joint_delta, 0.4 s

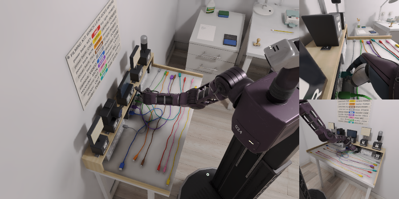R joints -6 26 40 60 -23 -61 144, 187 -651 829, 34 -55 -77, -91 -38 -13, 2, tips 7 31 103, 13 52 105, 6 38 53, -9 36 47, -19 35 43. Torso joints 824. Base. Camera 661 236 2048, -32 -53 -78, -85 52 0

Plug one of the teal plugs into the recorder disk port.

R488490505526502490496507t501494500i500505500m500500501r500500500l500500500 B500500500
